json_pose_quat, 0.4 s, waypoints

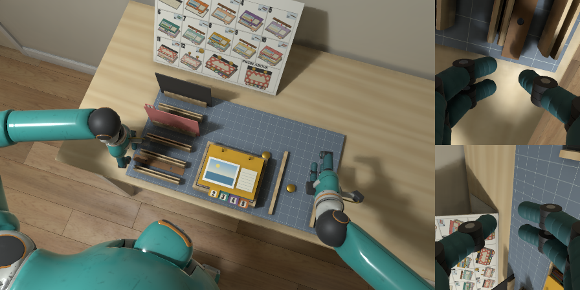R 466 -298 966, 76 11 -64, -63 -10 -77, 19, tips 0 -18 146, 12 17 147, -12 17 146. L 358 217 859, 0 1 -100, -98 -22 -1, 19, tips 0 19 145, 12 -17 146, -12 -18 146. Base. Camera 164 -121 1839, 29 10 -95, 31 -95 0
{"right": {"position": [0.466, -0.298, 0.966], "rotation": [0.318, -0.688, 0.589, -0.280], "gripper": 0.019, "thumb": [0.000, -0.018, 0.146], "index": [0.012, 0.017, 0.147], "middle": [-0.012, 0.017, 0.146]}, "left": {"position": [0.358, 0.217, 0.859], "rotation": [0.005, -0.780, 0.626, 0.002], "gripper": 0.019, "thumb": [0.000, 0.019, 0.145], "index": [0.012, -0.017, 0.146], "middle": [-0.012, -0.018, 0.146]}, "base": [0.000, 0.000, 0.000]}

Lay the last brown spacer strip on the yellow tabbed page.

{"right": {"position": [0.466, -0.297, 0.966], "thumb": [0.000, -0.019, 0.145], "index": [0.012, 0.018, 0.146]}, "left": {"position": [0.358, 0.212, 0.830], "rotation": [0.006, -0.777, 0.630, 0.002], "thumb": [0.000, 0.018, 0.145], "middle": [-0.012, -0.017, 0.146]}}
